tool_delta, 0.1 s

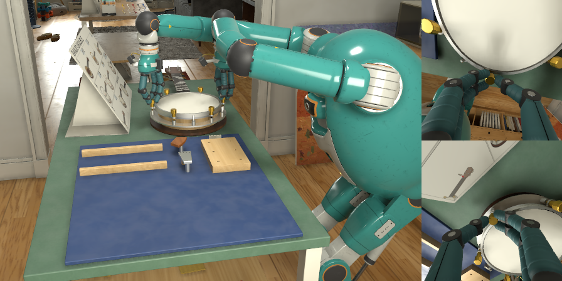R -188 480 1403, 0 100 0, 48 0 88, 8, tips 0 -13 145, 12 11 146, -12 12 146. L 40 481 1450, 0 100 0, -38 0 93, 7, tips 0 13 145, 12 -11 146, -12 -12 146. Base. Camera 568, 0 41 91, 100 0 0

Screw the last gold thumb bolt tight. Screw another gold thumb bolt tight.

R500500499500500556492t500511496i500494498m500491496 L499498499500500555493t500489495i500507497m500506498 B500500500
